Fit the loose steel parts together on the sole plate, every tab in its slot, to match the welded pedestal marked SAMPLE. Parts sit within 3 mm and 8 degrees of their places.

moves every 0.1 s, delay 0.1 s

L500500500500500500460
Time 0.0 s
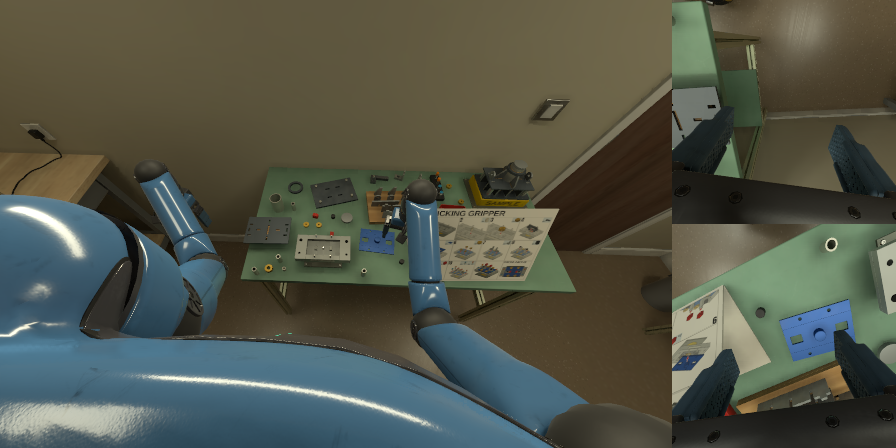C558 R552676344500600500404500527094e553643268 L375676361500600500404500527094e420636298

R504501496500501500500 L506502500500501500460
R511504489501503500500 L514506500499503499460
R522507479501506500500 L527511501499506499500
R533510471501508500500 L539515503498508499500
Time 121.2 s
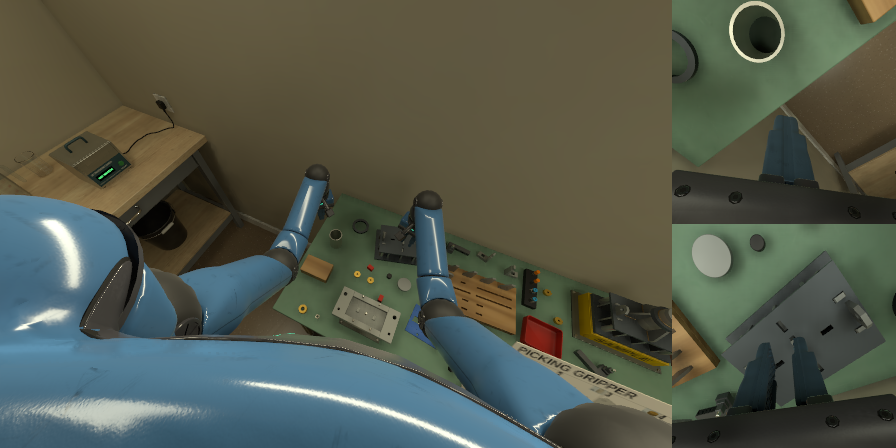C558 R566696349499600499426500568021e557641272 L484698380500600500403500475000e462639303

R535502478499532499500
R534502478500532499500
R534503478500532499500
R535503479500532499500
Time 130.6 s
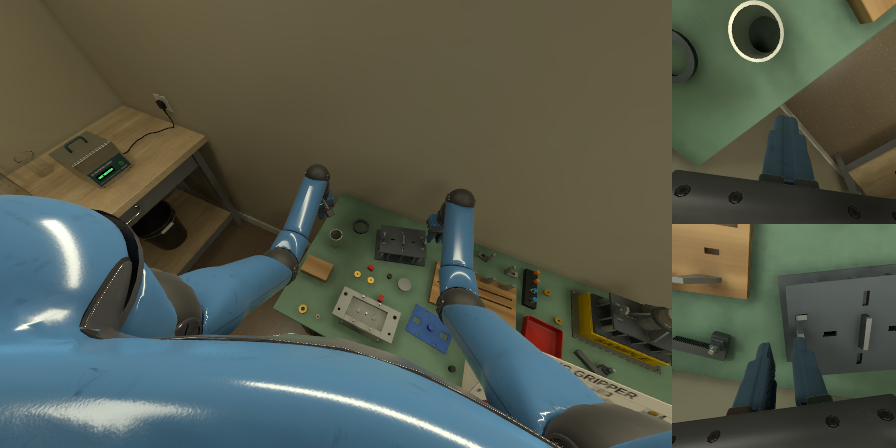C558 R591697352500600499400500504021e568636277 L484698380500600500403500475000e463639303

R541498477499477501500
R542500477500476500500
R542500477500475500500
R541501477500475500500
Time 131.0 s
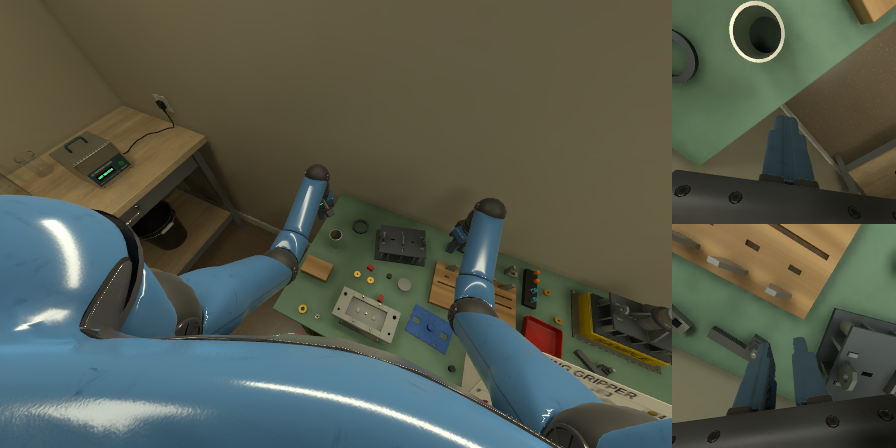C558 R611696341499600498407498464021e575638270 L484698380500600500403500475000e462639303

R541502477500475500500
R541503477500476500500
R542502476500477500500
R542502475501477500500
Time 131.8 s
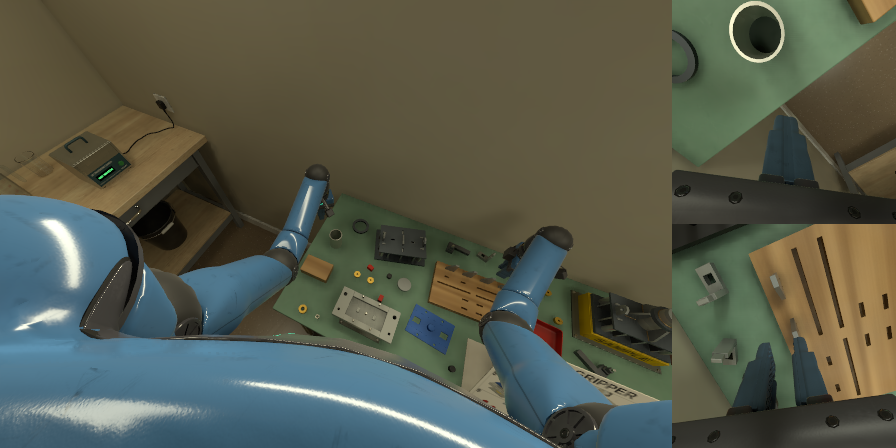C558 R646698319500600499451499413021e590637263 L484698380500600500403500475000e462639303

R522502483501489499500
R512505489500493499500
R505508495
hold
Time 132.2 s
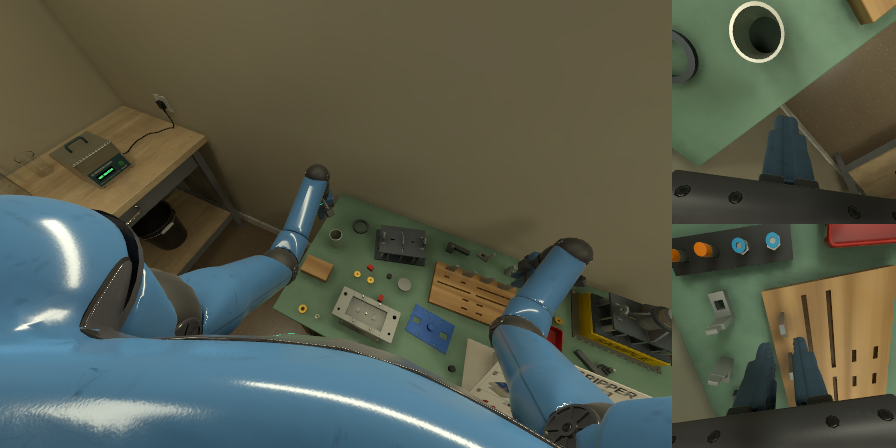C558 R653700314500600500462500408021e592636262 L484698380500600500403500475000e462639303

R500501500
hold
hold
R500507499
R500515500
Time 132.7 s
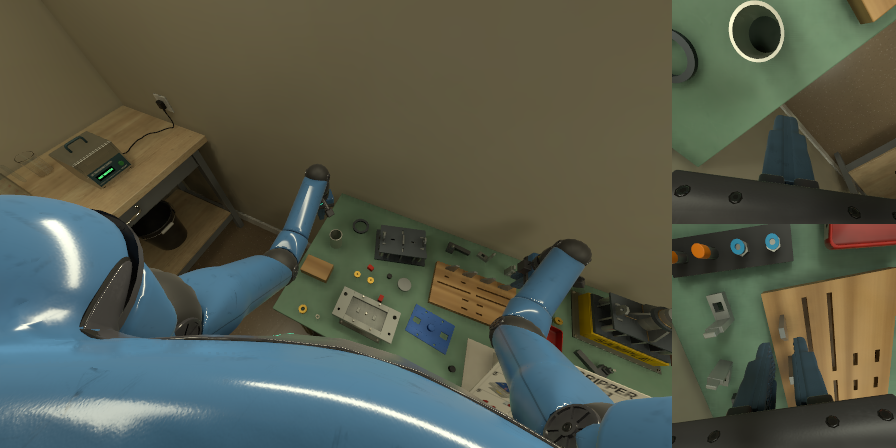C558 R653701314501600500462500408021e592636262 L484698380500600500403500475000e463639303

R500520500500500501500
R500521500
R500518500
R500512500
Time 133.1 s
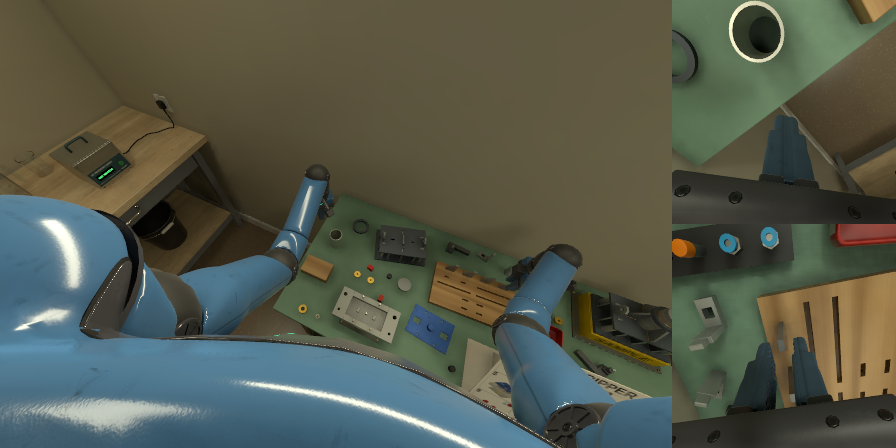C558 R653710314500600499462499408021e594635263 L484698380500600500403500475000e463639303

R500505500
hold
hold
R499500499500500500479
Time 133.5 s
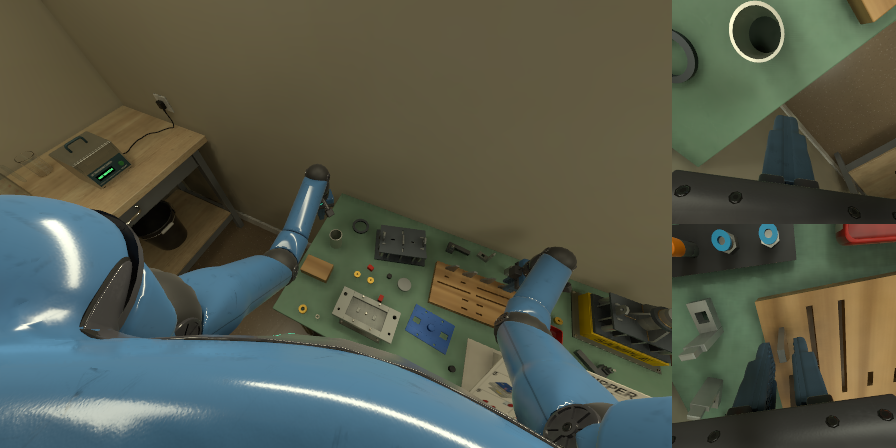C558 R653712314500600500462500408021e594634263 L484698380500600500403500475000e463639303

hold
R500500500
hold
hold
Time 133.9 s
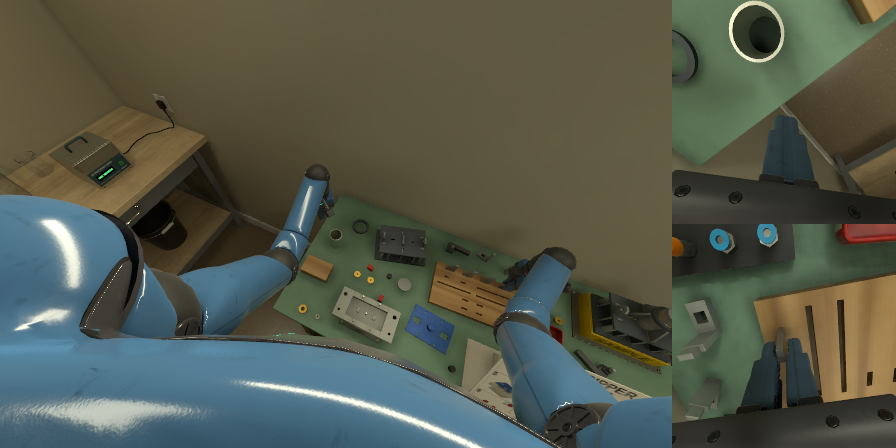C558 R653713314500600500462500408006e594634263 L484698380500600500403500475000e463639303

hold
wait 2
R500489500
R500478500
R500469499
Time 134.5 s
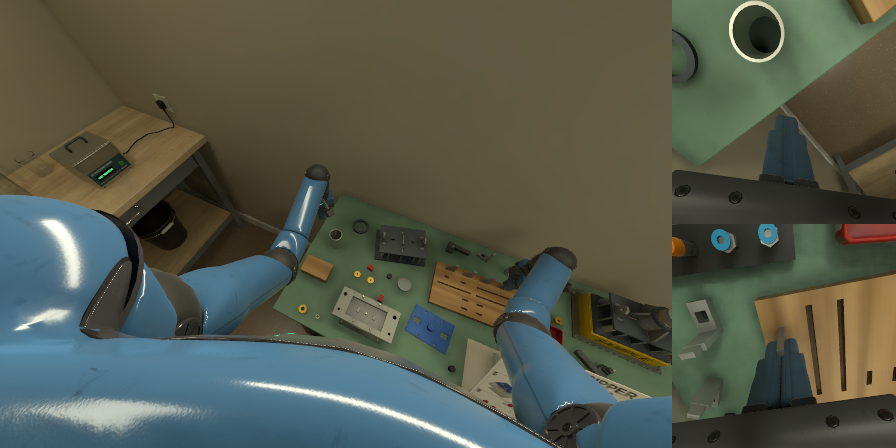C558 R653711314500600500462500408005e594635263 L484698380500600500403500475000e462639303

R499464500500501500500
R494469503500506500500
R489478507500512500500
R481485513499522501500
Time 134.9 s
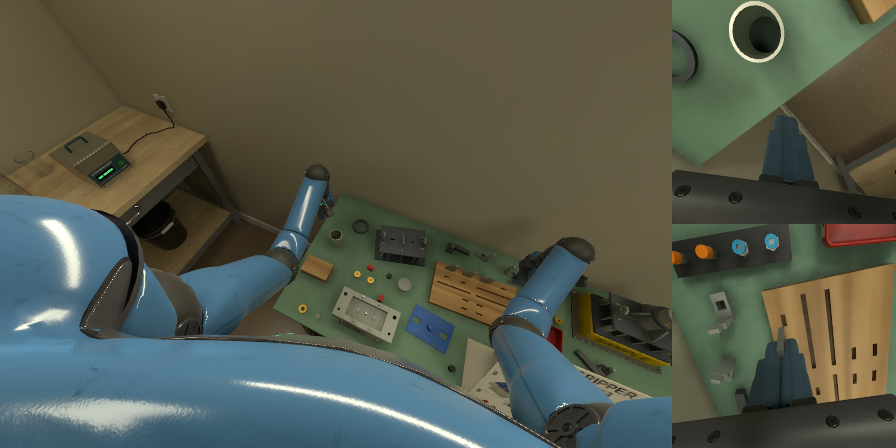C558 R652697314500600500458500409005e592637261 L484698380500600500403500475000e463639303

R474489518499531501500
R470491520499536501500
R469492520499538501500
R468493519499538500500
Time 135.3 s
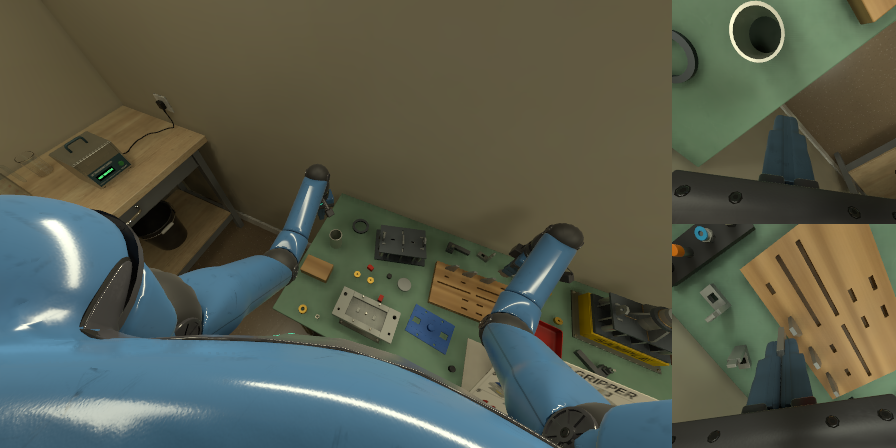C558 R642692321499600499424499435005e587638264 L484698380500600500403500475000e462639303

R468494519499538500500
R469494519499538500500
R469494519499539500500
R468495519499539500500
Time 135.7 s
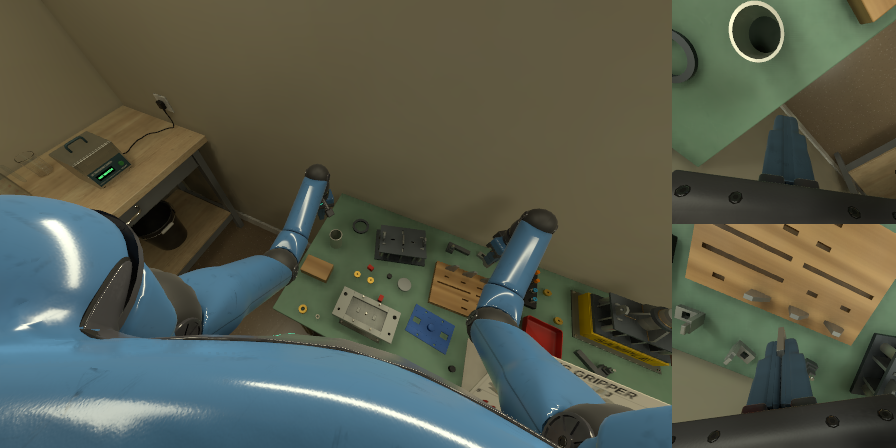C558 R626689331499600498400499495005e580638268 L484698380500600500403500475000e463639303

R467496518499538500500
R467496518499538499500
R467496518499538499500
R466497518499537499500
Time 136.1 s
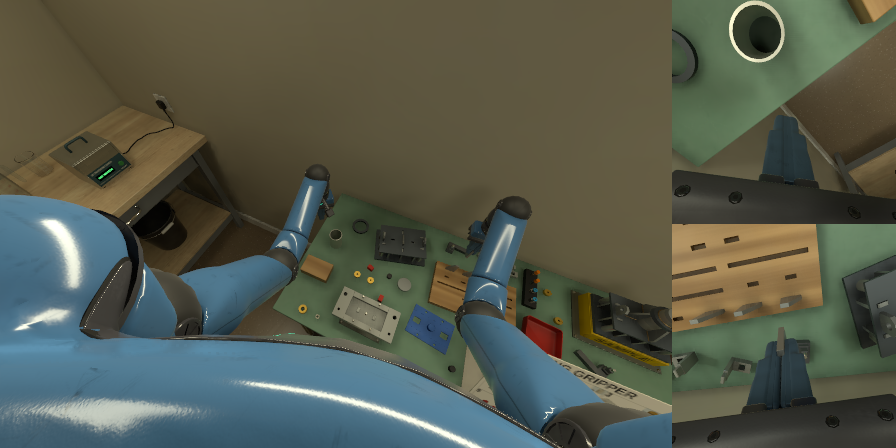C558 R613687338499600497411500545005e576638270 L484698380500600500403500475000e463639303

R465498518500537499500
R465499518500537499500
R464499518500537499500
R463500517501536499500
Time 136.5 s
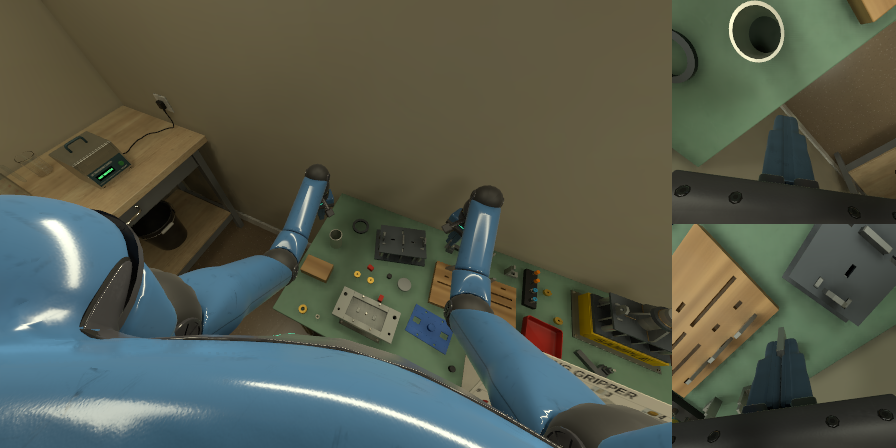C558 R596686348499600497455502589005e569637275 L484698380500600500403500475000e463639303

R463501517501534499500
R467501515502530499500
R472502513502525499500
R479505509501518500500
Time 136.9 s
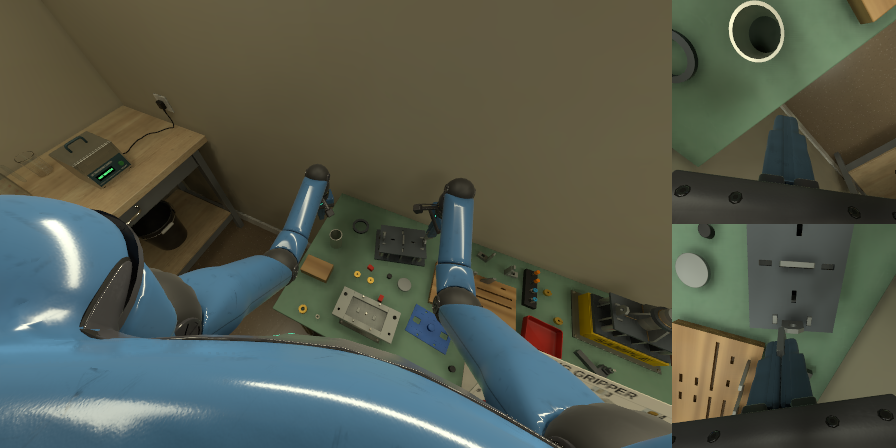C558 R581687355500600499502501600005e564636278 L484698380500600500403500475000e463639303

R487508506501511501500
R494518503501505501500
R498527501
R500525499
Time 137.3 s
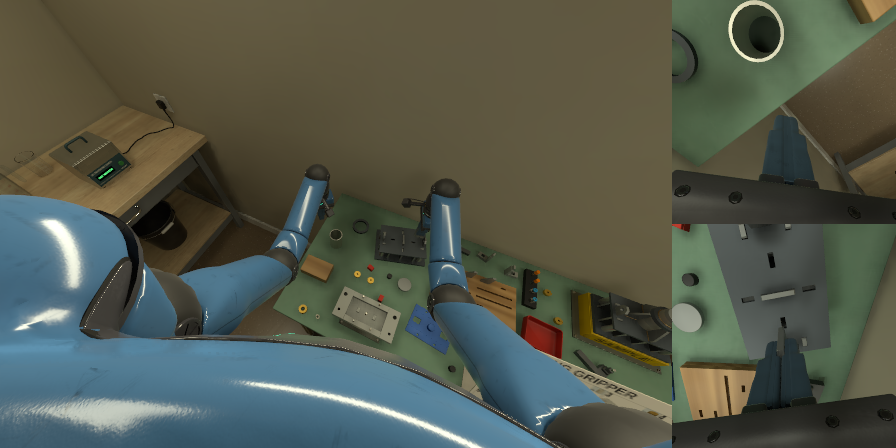C558 R576692357499600500516500599005e563636279 L484698380500600500403500475000e463639303

R500518499
R500509499
R500502500
hold
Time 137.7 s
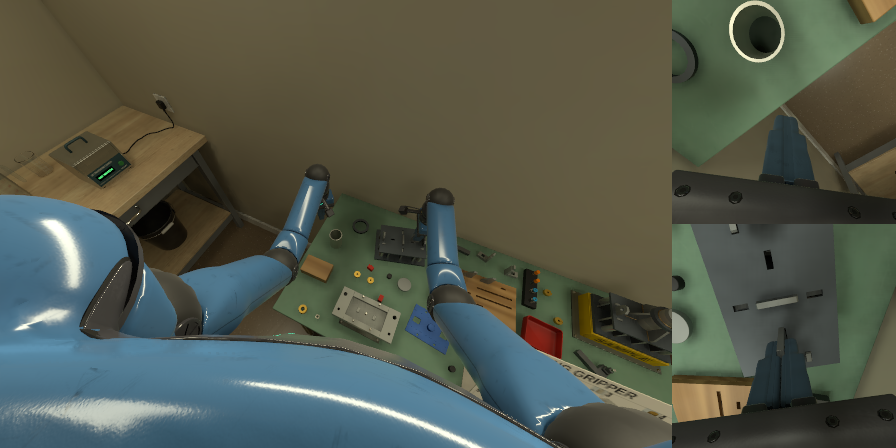C558 R576700357499600500516500599005e562636278 L484698380500600500403500475000e463639303

hold
R501502499
R501504498
R500503498
R500502500
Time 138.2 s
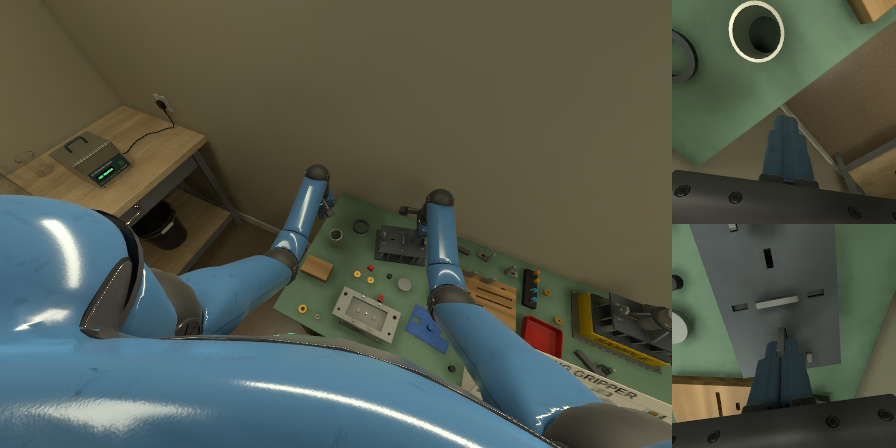C558 R576701357499600500516500599005e563636278 L484698380500600500403500475000e463639303

hold
R500502502
hold
R500502502
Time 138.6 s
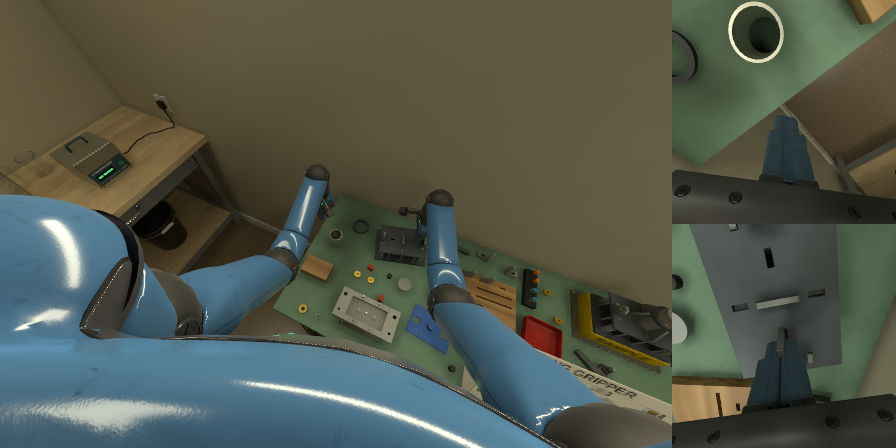C558 R576701357499600500516500599005e563636279 L484698380500600501403500475000e463639303

R500501501
R500501500
R500502499
R500502499
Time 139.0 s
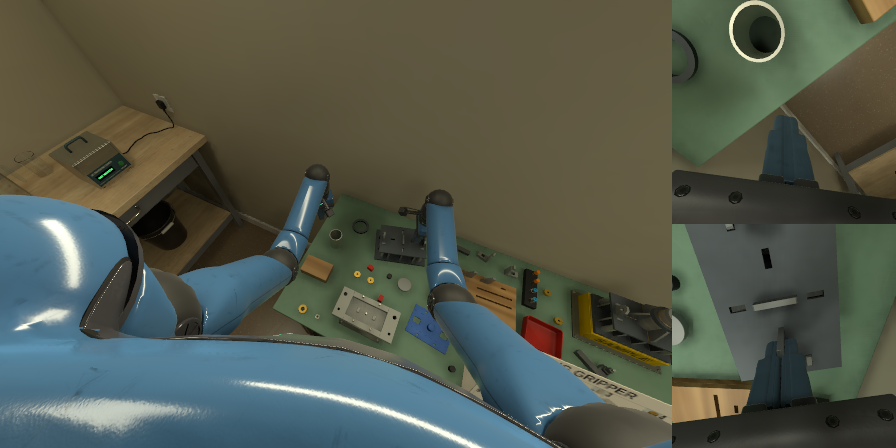C558 R576703357499600500516500599005e563636279 L484698380500600500403500475000e463639303

hold
R500502499
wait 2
R500502499500500500513
hold
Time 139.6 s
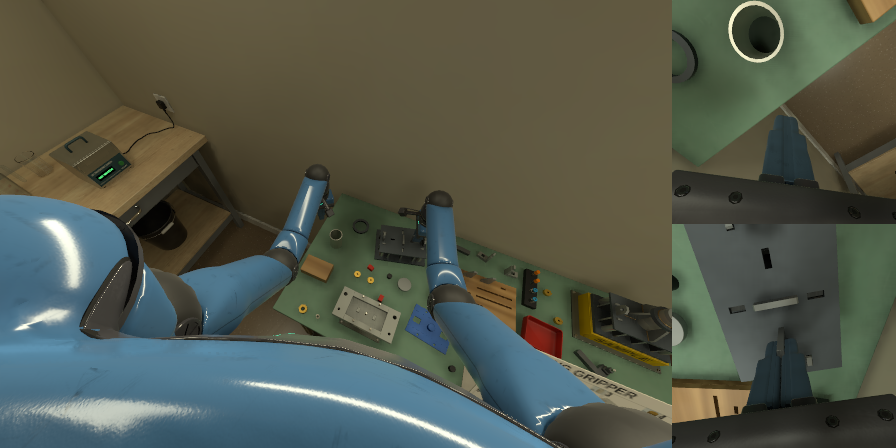C558 R576703357499600500516500599005e563636279 L484698380500600500403500475000e463639303

hold
hold
hold
hold
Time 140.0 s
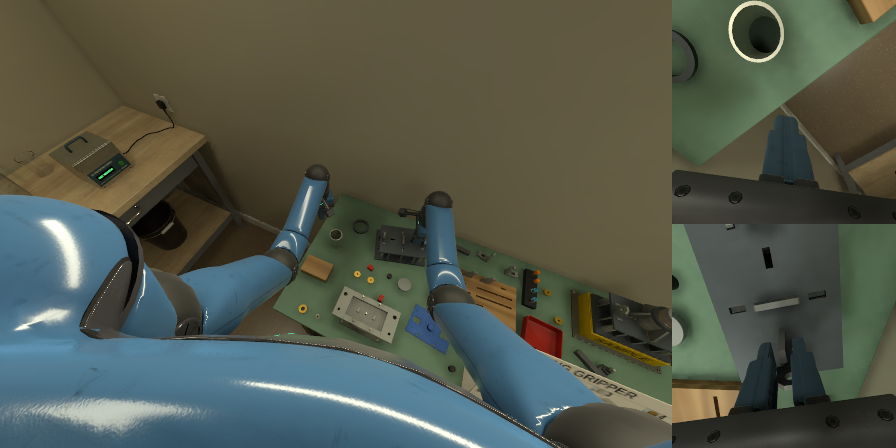C558 R576703357499600500516500599018e563636278 L484698380500600500403500475000e463639303

R500499500
hold
hold
hold
R500491500
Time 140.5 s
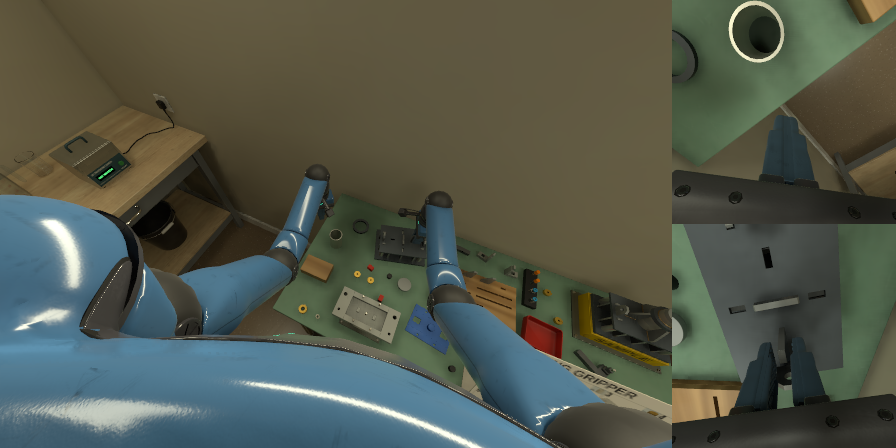C558 R576703357499600500516500599018e563636278 L484698380500600500403500475000e463639303

R500482500500500500503
R501479499500499500500
R503481497500496500500
R510487494500488500500
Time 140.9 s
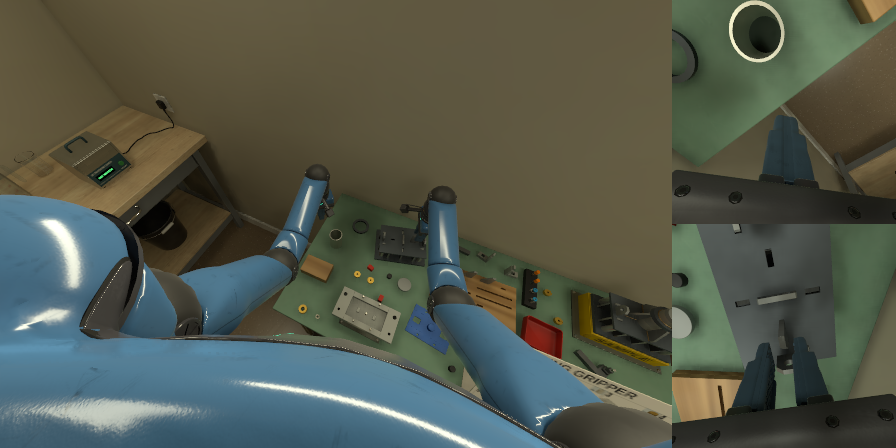C558 R576696357499600501515499599021e563636278 L484698380500600500403500475000e463639303

R517492492500480499500
R523495489500471499500
R526497486500465500500
R527498485501463500500
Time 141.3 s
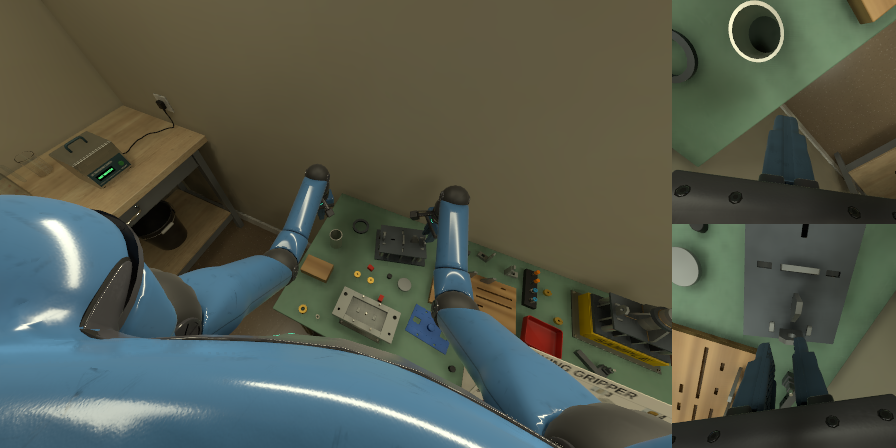C558 R584693353500600501479499598021e565638275 L484698380500600500403500475000e463639303

R527499485501462499500
R526500484500461498500
R525501485500461499500
R525502485499461499500
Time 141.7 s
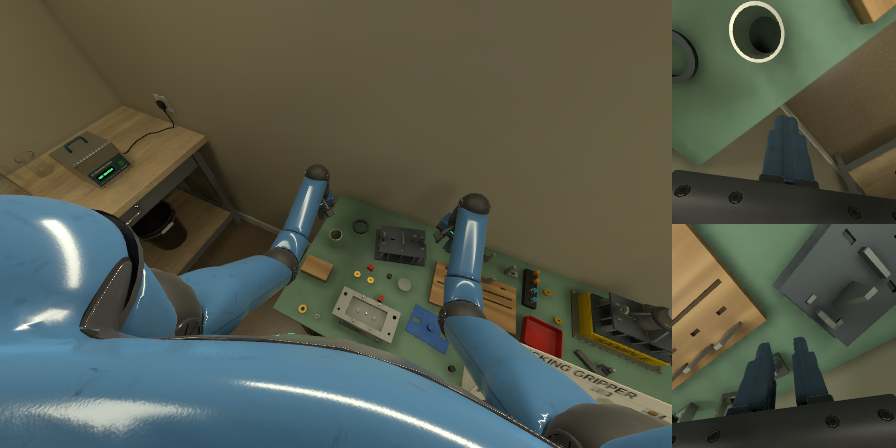C558 R596693346500600502429499570021e568640271 L484698380500600500403500475000e463639303

R525503485499461499500
R525503485500461499500
R525504485500461499500
R525504484499461499500
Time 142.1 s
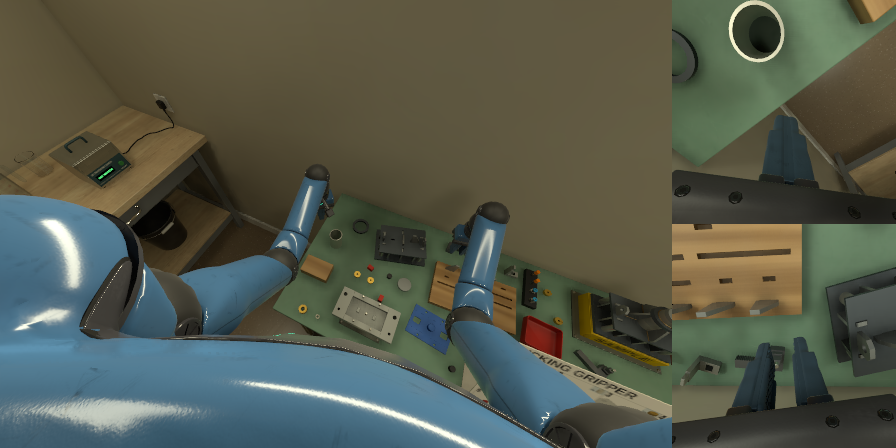C558 R607694339500600502402500518021e572641267 L484698380500600500403500475000e463639303

R526504484499461499500
R527504484499462499500
R527504483500463499500
R527504483500463500500
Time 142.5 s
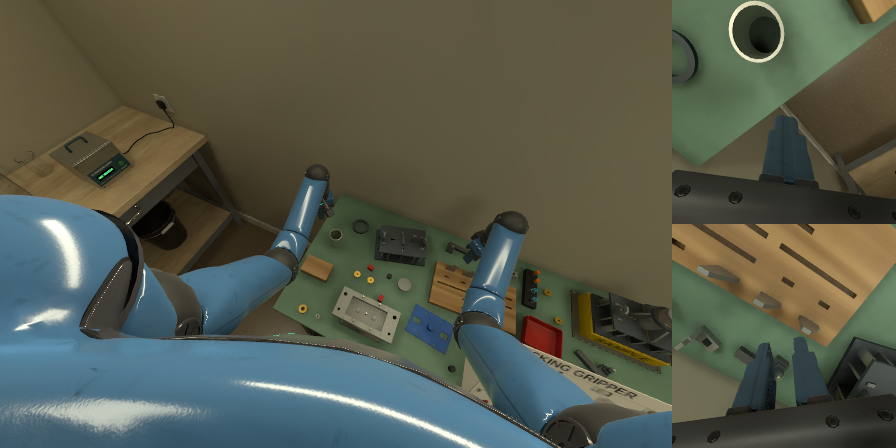C558 R619696332500600501408501461021e576641265 L484698380500600500403500475000e463639303

R528504482499464500500
R528504482499466499500
R527504482500469499500
R523503484500475500500
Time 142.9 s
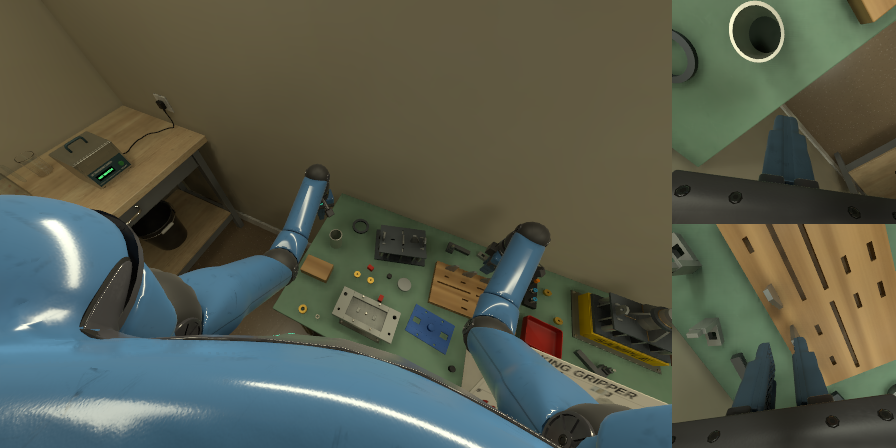C558 R631698324500600500441500419021e580641262 L484698380500600500403500475000e463639303

R518503488499482500500
R510505493499490499500
R504508496500496500500
hold
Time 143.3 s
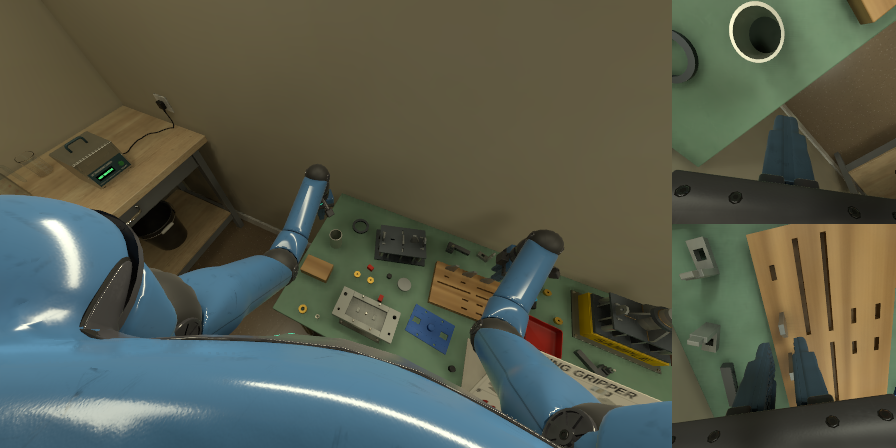C558 R638700320500600500461500408021e584640261 L484698380500600500403500475000e462639303

R500501500
R500500500500500499500
R500500500
R500501500
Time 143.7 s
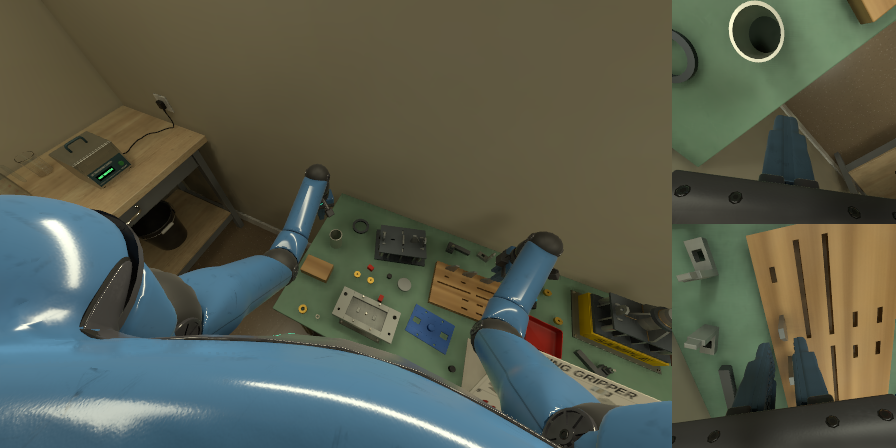C558 R638701320501600500461500408021e584640261 L484698380500600500403500475000e463639303

R500506500
R500513500
R500519500
R500521500500499500500
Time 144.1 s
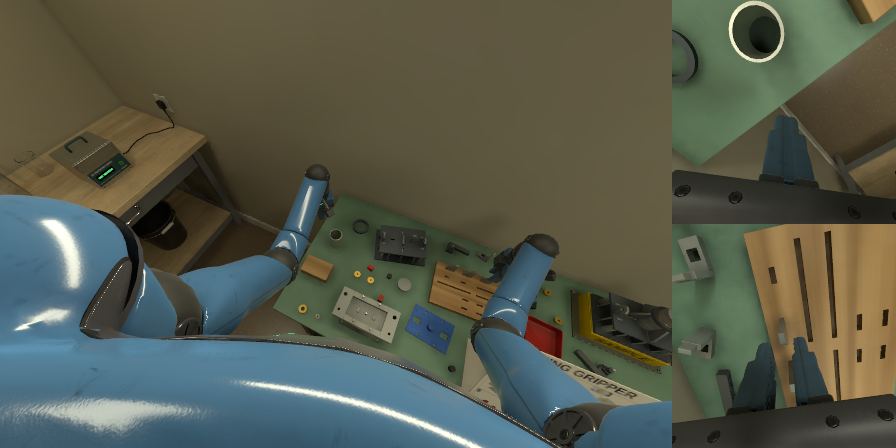C558 R638705320501600500461500408021e584640261 L484698380500600500403500475000e463639303

R500518500
R500512500
R500506499
hold
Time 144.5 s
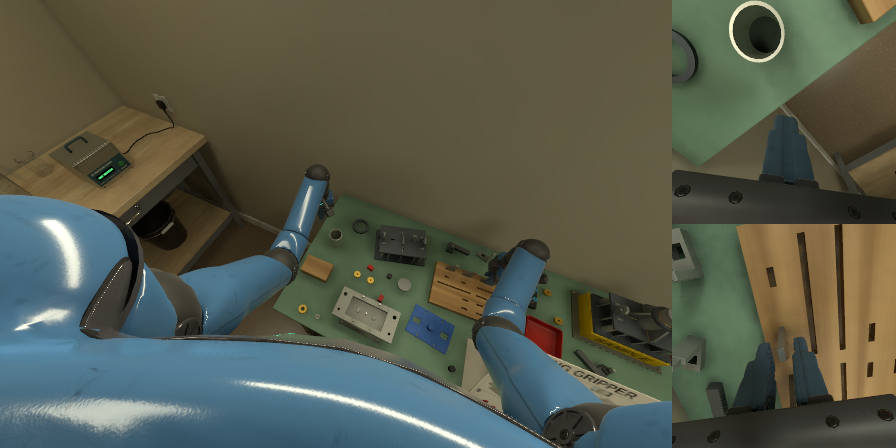C558 R638713320500600500462500407021e585639262 L484698380500600500403500475000e462639303

hold
R500499500500500500479
hold
hold
hold
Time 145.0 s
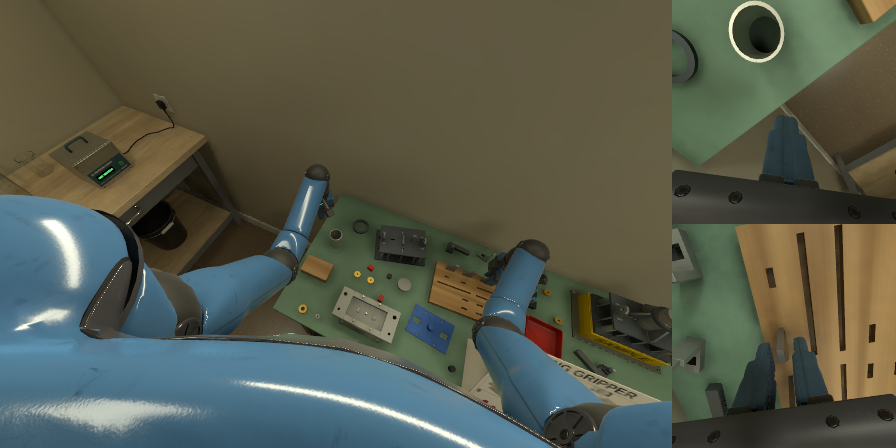C558 R638713320500600500462500407021e585639262 L484698380500600500403500475000e463639303

hold
hold
hold
hold
R500490500
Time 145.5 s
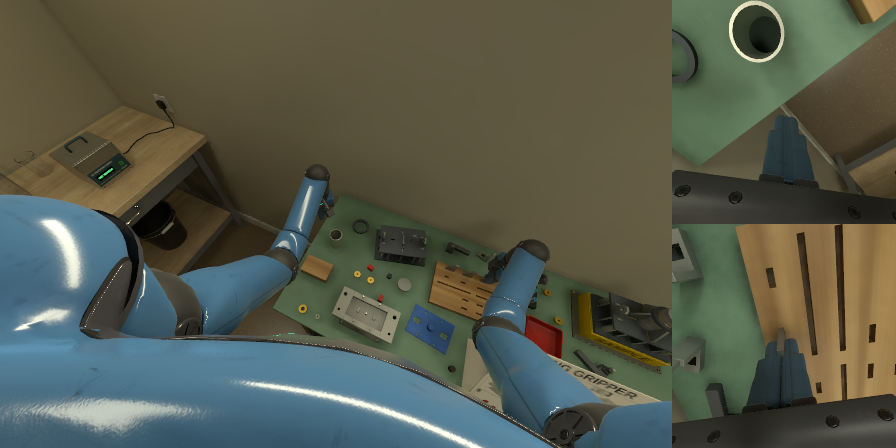C558 R638713320501600500462500407005e585639262 L484698380500600500403500475000e463639303

R500480500
R500471500
R499467500
R497471502500501501500
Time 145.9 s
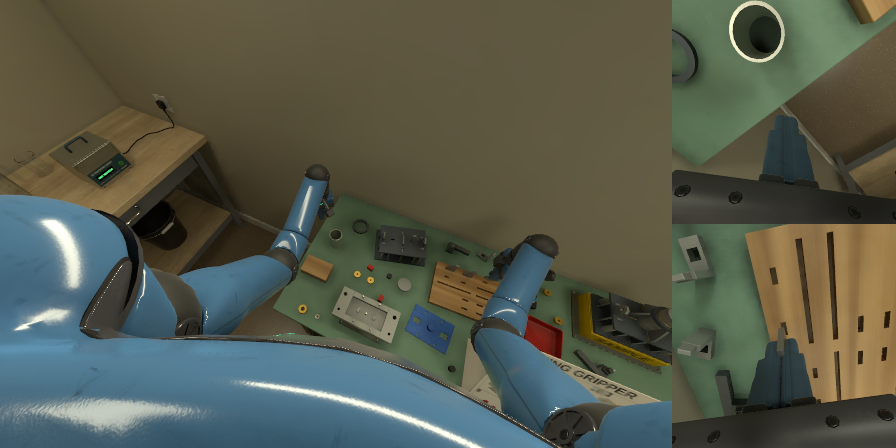C558 R638701320501600500462500407005e584640261 L484698380500600500403500475000e463639303

R494478506500503501500
R487484516500508500500
R479486526500513500500
R472487533500516500500
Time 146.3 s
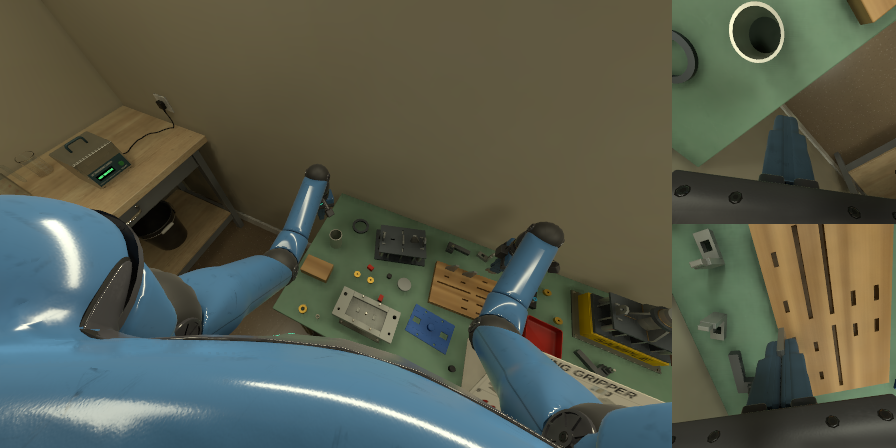C558 R634694325500600500454500411005e583640263 L484698380500600500403500475000e462639303

R467488536501519500500
R465490536501521500500
R464492536501521500500
R462494535501521500500
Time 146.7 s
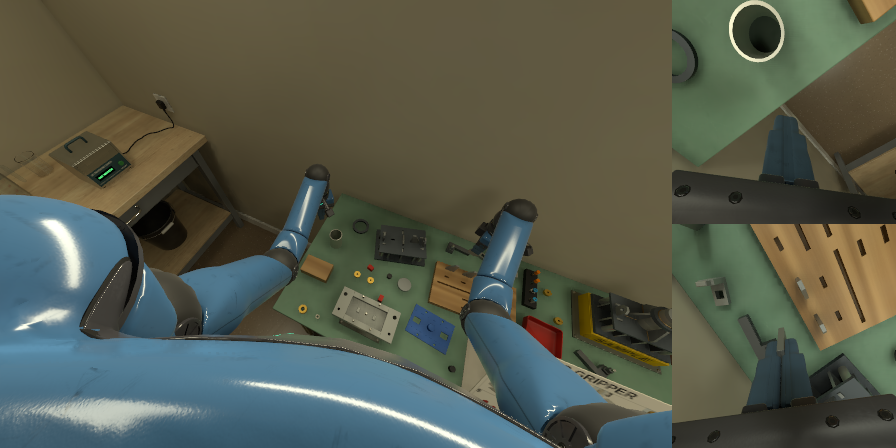C558 R618689343501600501427501431005e578636272 L484698380500600500403500475000e463639303

R461494533501522501500
R461495530501523501500
R459496529501523501500
R457497526501523501500
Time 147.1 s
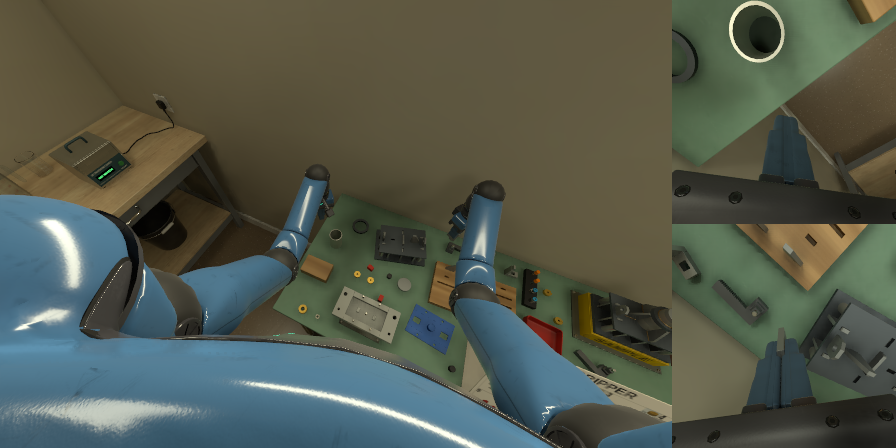C558 R602687355501600501410501456005e574634279 L484698380500600500403500475000e463639303

R456497524501523501500
R455498521500523501500
R455499518500523501500
R458500514500521501500
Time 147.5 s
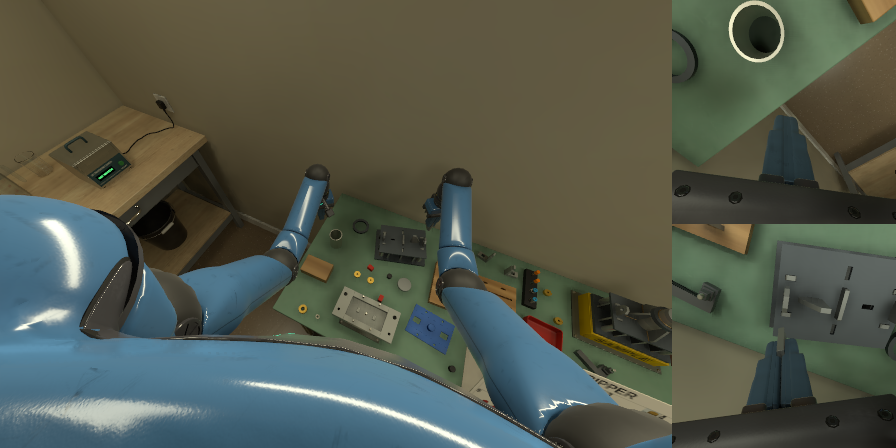C558 R580687366500600501400500494005e565629287 L484698380500600500403500475000e463639303

R462501510499518501500
R472505505499513500500
R483510502500509500500
R492520501
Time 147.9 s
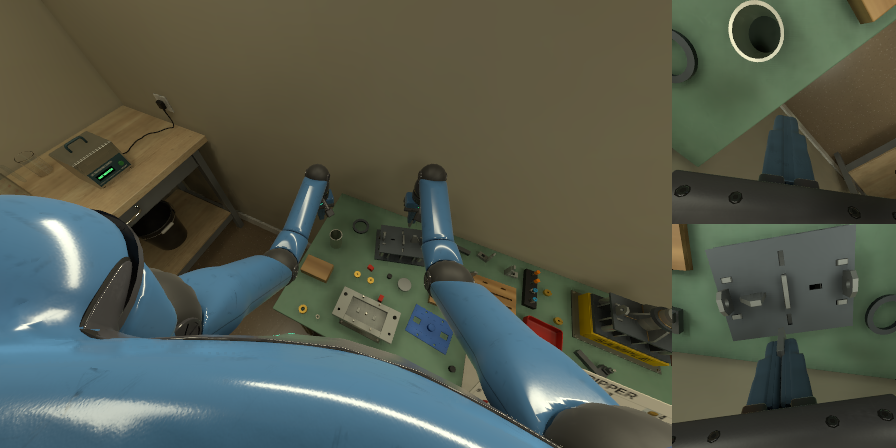C558 R568689369500600500401500515005e560628289 L484698380500600500403500475000e463639302

R498527500
R500524499
R500517500500500500500
R500508500
